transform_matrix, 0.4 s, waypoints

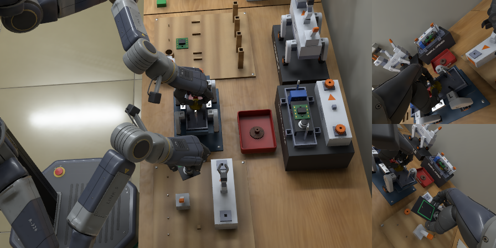R 490 -156 144, 0 0 -100, 94 34 0, 44, tips 15 15 125, 23 73 125, 6 74 125, -10 41 59, -22 41 54. L 520 46 102, 6 0 -100, -100 0 -6, 3, tips 18 -34 106, 19 -58 108, 7 -45 63, -10 -43 56, -22 -42 51. Base. Camera 544 -688 1181, -4 53 -85, 100 -3 -7
right matrix: -0.339 0.941 -0.002 0.490 0.941 0.339 0.000 -0.156 0.001 -0.001 -1.000 0.144; gripper: 0.044; thumb: 0.015 0.015 0.125; index: 0.023 0.073 0.125; middle: 0.006 0.074 0.125; ring: -0.010 0.041 0.059; little: -0.022 0.041 0.054
left matrix: 0.001 -0.998 0.059 0.520 -1.000 -0.001 0.004 0.046 -0.004 -0.059 -0.998 0.102; gripper: 0.003; thumb: 0.018 -0.034 0.106; index: 0.019 -0.058 0.108; middle: 0.007 -0.045 0.063; ring: -0.010 -0.043 0.056; little: -0.022 -0.042 0.051
base: 0.000 0.000 0.000

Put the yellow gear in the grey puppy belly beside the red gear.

right matrix: -0.339 0.941 0.001 0.490 0.941 0.339 -0.001 -0.156 -0.001 0.000 -1.000 0.145; gripper: 0.029; thumb: 0.015 0.021 0.124; index: 0.023 0.069 0.125; middle: 0.006 0.072 0.125; little: -0.021 0.041 0.054
left matrix: 0.001 -0.999 0.049 0.519 -1.000 -0.001 -0.001 0.046 0.001 -0.049 -0.999 0.094; gripper: 0.000; thumb: 0.018 -0.037 0.104; index: 0.019 -0.054 0.106; middle: 0.007 -0.044 0.064; little: -0.021 -0.041 0.051
